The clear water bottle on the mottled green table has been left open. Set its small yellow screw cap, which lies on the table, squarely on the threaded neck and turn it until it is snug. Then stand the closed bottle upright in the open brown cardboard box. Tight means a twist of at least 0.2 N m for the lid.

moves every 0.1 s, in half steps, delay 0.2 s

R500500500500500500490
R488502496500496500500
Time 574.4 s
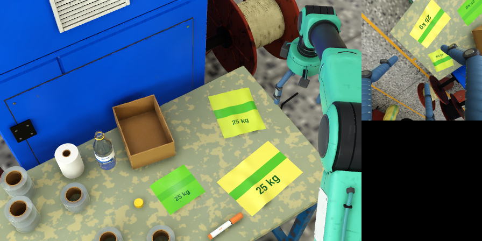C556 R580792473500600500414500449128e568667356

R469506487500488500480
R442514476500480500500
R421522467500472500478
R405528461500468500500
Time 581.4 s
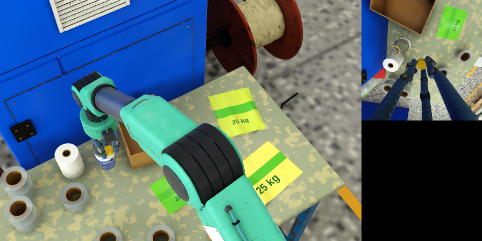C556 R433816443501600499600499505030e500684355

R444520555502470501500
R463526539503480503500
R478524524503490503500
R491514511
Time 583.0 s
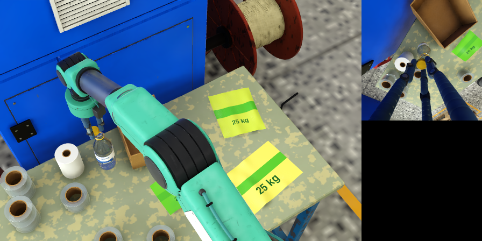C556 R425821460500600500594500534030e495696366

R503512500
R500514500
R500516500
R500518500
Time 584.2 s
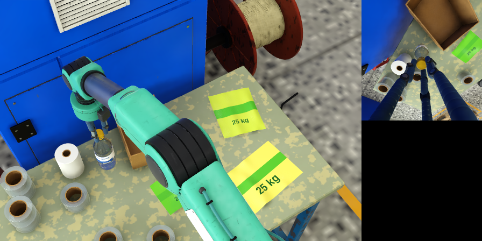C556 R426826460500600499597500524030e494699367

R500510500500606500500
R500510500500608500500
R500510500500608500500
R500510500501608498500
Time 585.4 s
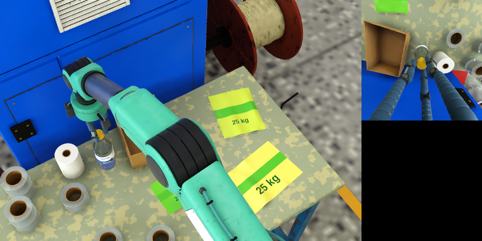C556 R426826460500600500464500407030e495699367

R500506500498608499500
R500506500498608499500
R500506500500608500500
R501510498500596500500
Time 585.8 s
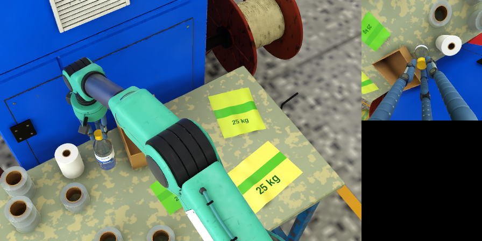C556 R426827460500600500410500457029e495699367

R503518497498572499500
R503528497498552499500
R504536495497544497500
R505544494497542497500
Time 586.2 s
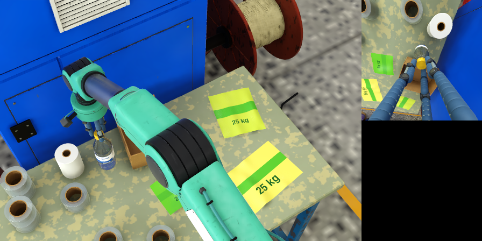C556 R426827460500600500401500515029e494699367

R505554494495542496500
R506558492495554496500
R506560492495578496500
R506560492497598497500
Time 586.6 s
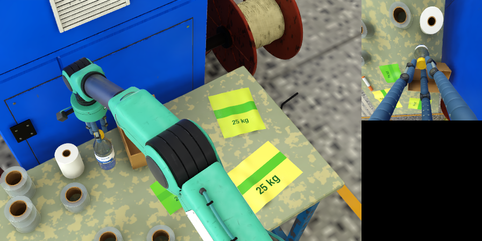C556 R426827460500600500410500544029e494699367

R506560492497606497500
R506560492495606496500
R506558492497592497500
R505558494497570497500
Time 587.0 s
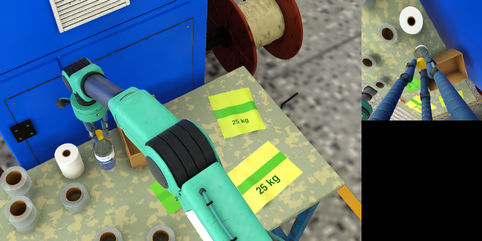C556 R426827460500600500456500590029e494700367

R505558491497542497500
hold
hold
R506558492496510499500
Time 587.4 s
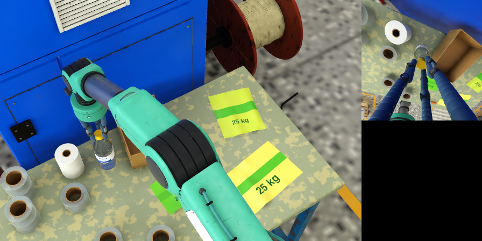C556 R426827460501600500496500600030e494700367

R506558492497544497500
R506558492497582497500
R504558493497588497500
R505558494497572497500
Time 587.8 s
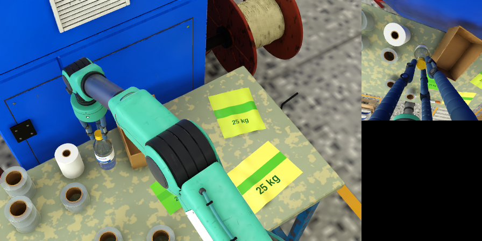C556 R426827460501600500514500599030e494700367

R505558494497544497500
R506558492497522497500
hold
hold
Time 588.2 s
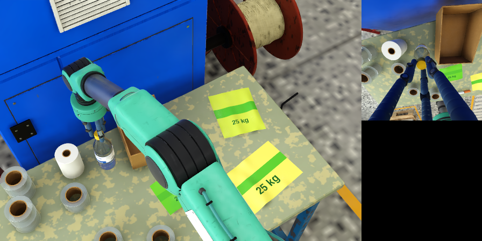C556 R426827460500600500553500585029e494700367

R504540495
R503522497498502499500
R501490498500502500500
R500454500
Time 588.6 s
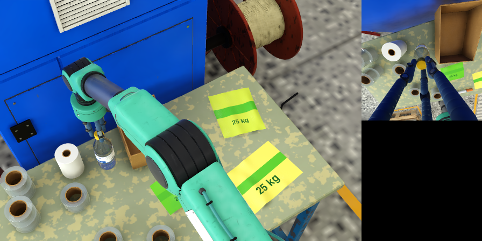C556 R426827460500600500554500584029e494699367

R500412503
R503388505
R511388509
R520396514500500500500
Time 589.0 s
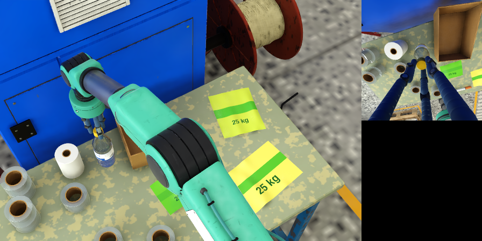C556 R426816460500600500555500584029e497694364

R539410524
R556426536
R574456548
R582478554
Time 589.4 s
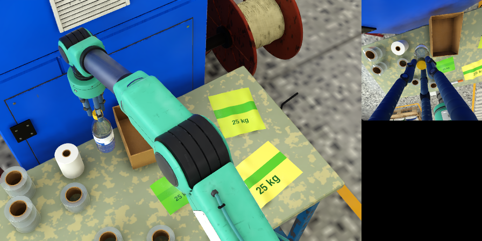C556 R432797464500600501555500584030e503687363

R583494553
R578502550
R565508543
R553510536
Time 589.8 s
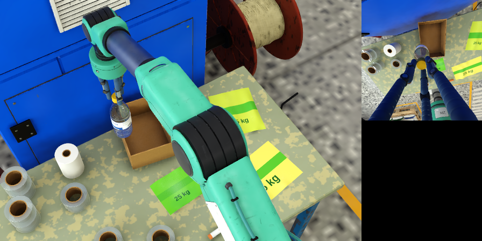C556 R448793475500600500555500584030e510687368

R537508525
R524506517
R514502509
hold
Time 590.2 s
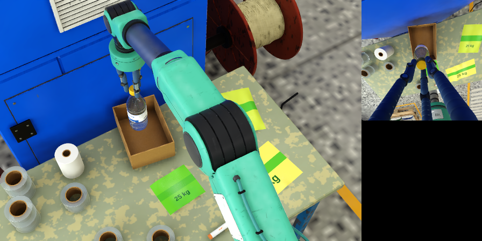C556 R458795482500600500555500584030e513689371

hold
hold
R500500500
R502512501
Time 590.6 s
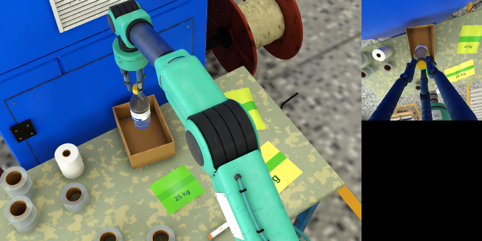C556 R459796483500600500555500584030e514689371

R503528503
R503552503
R502568501
R501578498
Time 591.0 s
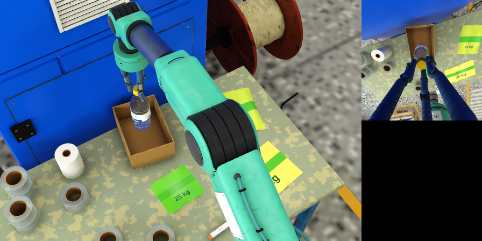C556 R459800483500600500555500584030e513691373

R501576498
R500566500
R500556500
R500544500
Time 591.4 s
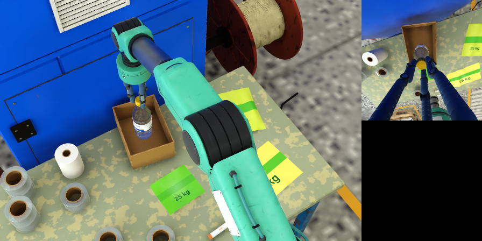C556 R460816483500600500555500584030e512697376

R501528498
R500516500
R500512500
R500506500
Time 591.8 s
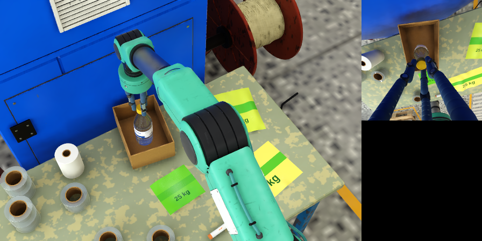C556 R460825483500600500555500584029e511700378

hold
hold
R501502498500500500534
hold
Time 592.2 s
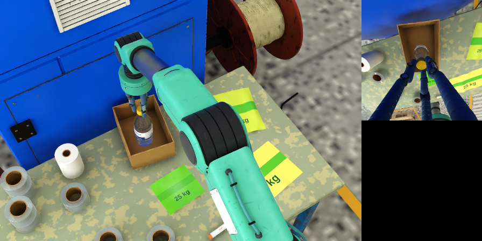C556 R460826483500600500555500584029e511700378

hold
hold
R500502500
hold
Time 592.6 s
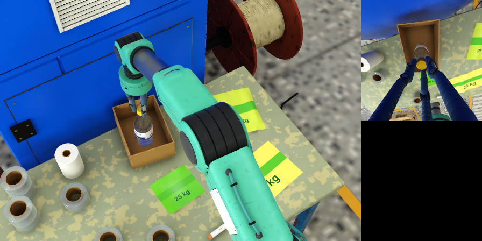C556 R460826483500600500555500584042e511700378

hold
hold
R500488500500500500526
R500468500
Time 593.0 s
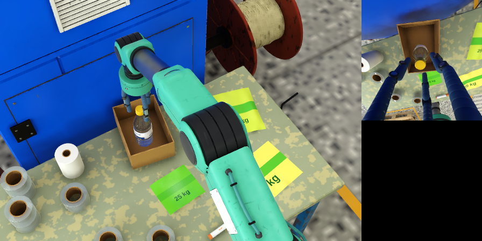C556 R460826483500600500555500584064e511700378

R500440500500500500538
R500414500
R500404500
R500410500
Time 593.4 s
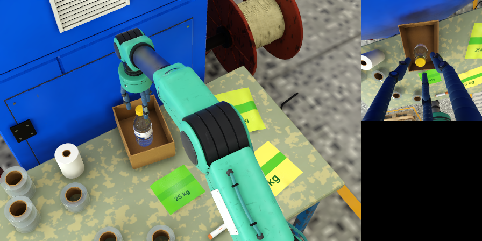C556 R460818483500600500555500584070e512696376

R500428500
R500448500
R501470498
hold
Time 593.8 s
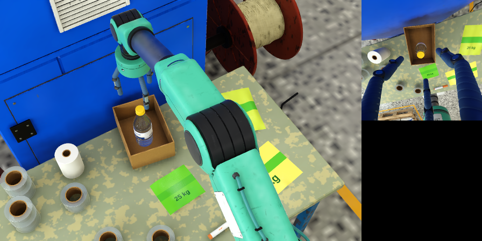C556 R460801483500600501555500584102e513691373

R500498500
hold
hold
hold
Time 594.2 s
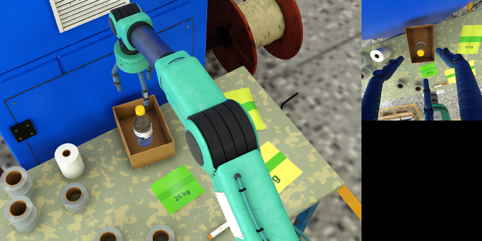C556 R460799483500600500555500584102e514690372

hold
hold
hold
hold
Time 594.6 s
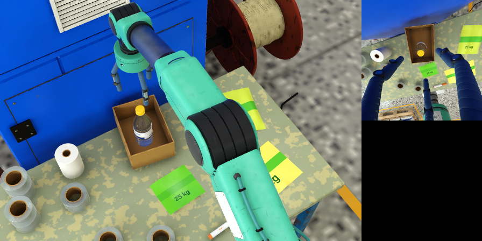C556 R460799483500600500555500584102e514690372

hold
hold
hold
hold
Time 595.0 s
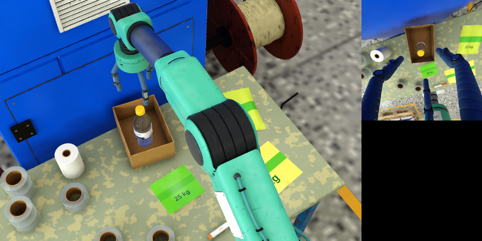C556 R460799483500600500555500584102e514690372

done
